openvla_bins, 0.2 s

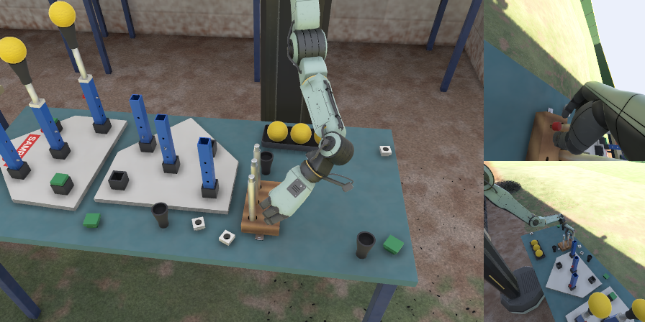R 90 146 1146, -37 40 84, -62 57 -54, 20, tips 20 29 148, 20 83 150, 8 52 89, -14 49 79. Base. Camera 991, -3 -71 -71

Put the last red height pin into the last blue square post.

127 132 134 128 128 128 43 128 128 128 128 128 128 128 128 128 128 128 128 128 128 128
